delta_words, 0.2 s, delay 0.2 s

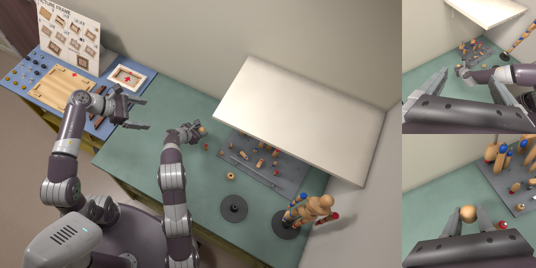R 11 1216 613, 57 66 49, 66 -1 -75, 35. L -199 887 516, 80 58 15, 19 -1 -98, 94. Base. Camera 1284, 0 90 44, 100 0 0

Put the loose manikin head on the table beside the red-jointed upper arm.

R left 8 down 16 away 13 tipaway 1 cw 1 close 10 L right 0 B500500500
